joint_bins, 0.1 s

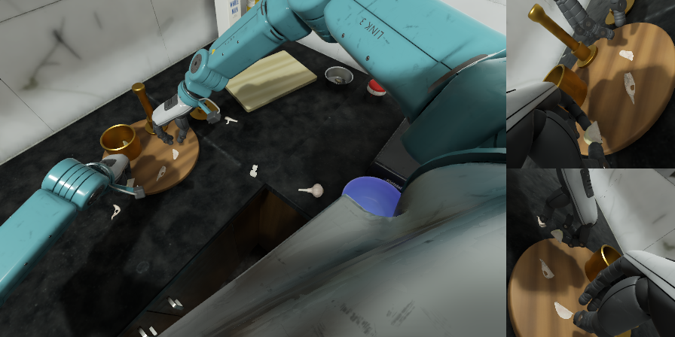R joints 99 23 -140 70 0 19 96, 570 -128 70, 5 7 -100, 47 88 9, 9, tips 15 35 124, 21 59 125, 4 59 125. L joints 53 16 -70 82 22 -61 39, 538 29 32, 6 8 -100, -90 43 -2, 10, tips 17 -29 106, 18 -63 108, 6 -44 69. Torso joints 361. Base. Head -37 57. Camera 106 -42 583, 43 -32 -84, -60 -80 0

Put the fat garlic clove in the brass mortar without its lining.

128 128 128 128 128 128 128 25 128 128 128 128 128 128 128 128 128 132 126 125 121 137 135 113 22 128 128 128 128 128 128 128 128 128 128 128 128 128 128 128
